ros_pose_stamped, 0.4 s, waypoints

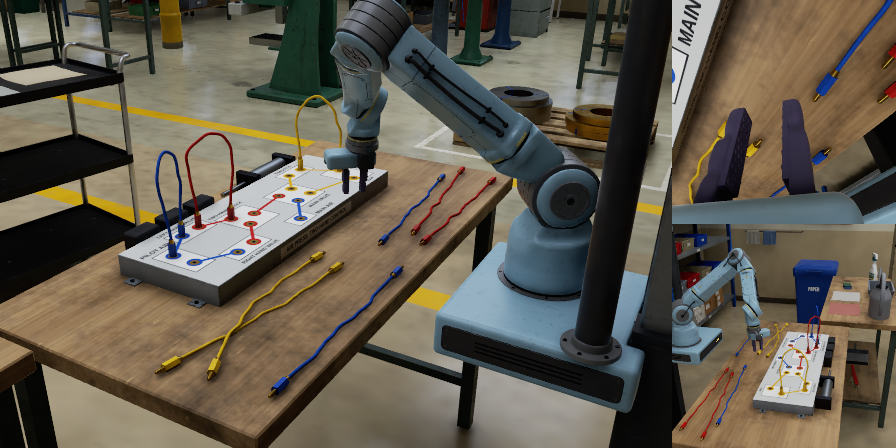R 495 -101 120, 7 -7 -100, -71 -71 0, 26. Base. Camera -180 1164 685, 46 -79 -42, -86 -50 1
pose: {position: {x: 0.4952, y: -0.1010, z: 0.1199}, orientation: {x: 0.923, y: -0.382, z: 0.044, w: 0.019}}
gripper: {position: 0.0256}
base: {forward: 0.0000, left: 0.0000, turn_left: 0.000}

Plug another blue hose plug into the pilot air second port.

pose: {position: {x: 0.4430, y: -0.1194, z: 0.0946}, orientation: {x: 0.827, y: -0.559, z: -0.046, w: -0.031}}
base: {forward: -0.0001, left: 0.0001, turn_left: 0.000}
